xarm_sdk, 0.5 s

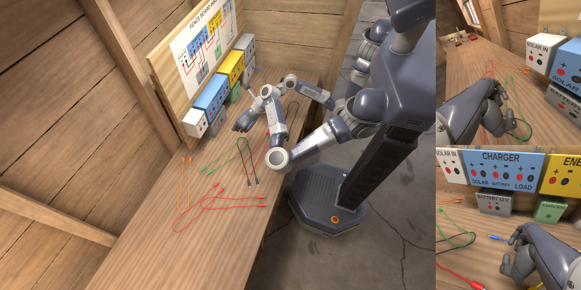R 516 5 78, 5 54 -84, 99 -10 0, 11, tips 18 29 106, 18 65 108, 6 44 74, -10 40 66, -21 39 60. L 555 202 180, 42 -12 -90, -29 -96 0, 11, tips 17 -29 106, 18 -66 108, 6 -44 74, -10 -40 66, -21 -39 60. Base. Camera 201 833 1047, 37 -46 -81, -88 -44 -16
right.set_servo_cartesian([516.3, 4.5, 77.8, -179.7, -32.9, 84.0])
right.set_gripper_position(95)
right.move_thumb(17.9, 28.7, 106.1)
right.move_index(17.6, 65.3, 108.2)
right.move_middle(6.4, 43.6, 73.8)
right.move_ring(-9.6, 40.2, 66.0)
right.move_little(-21.3, 39.1, 59.8)
left.set_servo_cartesian([554.8, 201.7, 179.8, -179.8, -25.7, -17.0])
left.set_gripper_position(94)
left.move_thumb(17.1, -29.0, 106.1)
left.move_index(17.8, -65.7, 108.0)
left.move_middle(6.3, -43.6, 74.3)
left.move_ring(-9.7, -40.2, 65.8)
left.move_little(-21.0, -38.9, 59.7)
base.move(0.0, 0.0, 0.0)

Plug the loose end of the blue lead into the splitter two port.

right.set_servo_cartesian([586.7, 32.8, 48.0, -179.8, -26.0, 85.5])
right.set_gripper_position(98)
right.move_thumb(18.0, 28.5, 106.1)
right.move_index(17.2, 65.7, 108.4)
right.move_middle(6.4, 43.6, 73.9)
right.move_ring(-9.6, 40.3, 65.8)
right.move_little(-21.0, 39.1, 59.2)
left.set_servo_cartesian([555.3, 202.0, 179.3, -179.7, -25.6, -17.0])
left.set_gripper_position(99)
left.move_thumb(17.1, -28.9, 106.1)
left.move_index(17.8, -65.5, 108.0)
left.move_middle(6.3, -43.7, 74.4)
left.move_ring(-9.7, -40.3, 65.0)
left.move_little(-20.8, -38.8, 59.8)
